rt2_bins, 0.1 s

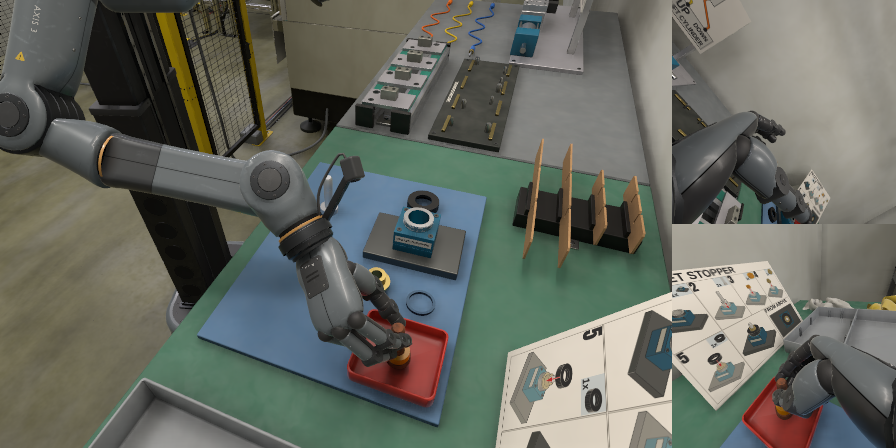R 476 -587 950, 70 1 -71, 1 -100 -1, 8, tips 17 34 123, 25 59 124, 6 59 124, -13 42 57. L 424 214 1154, 4 -99 16, -100 -4 0, 96, tips 17 13 122, 29 -106 124, 6 -107 125, -18 -107 121. Base. Camera 445 -858 1379, -9 72 -69, 99 10 -3

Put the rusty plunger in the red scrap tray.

0 128 128 126 128 128 128 255 128 128 128 128 128 128 128 128 128 128 128 128 128 128 128 128 128 128 0 128 128 128 128 128 128 128 128 128 128 128 128 128 128 128
